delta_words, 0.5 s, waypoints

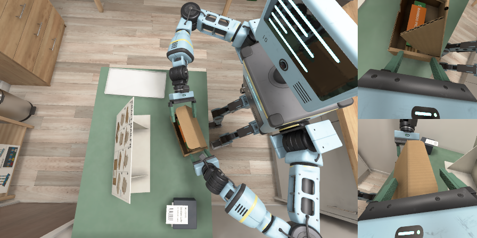R 66 753 230, 15 41 -90, -89 -34 -31, 110. L 147 849 63, -20 78 59, 95 0 32, 70. Base. Camera 1770, 5 96 28, 100 -5 0

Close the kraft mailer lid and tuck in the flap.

R left 8 down 9 near 3 tipnear 3 tipleft 9 L down 10 tipright 1 open 1 B500500500
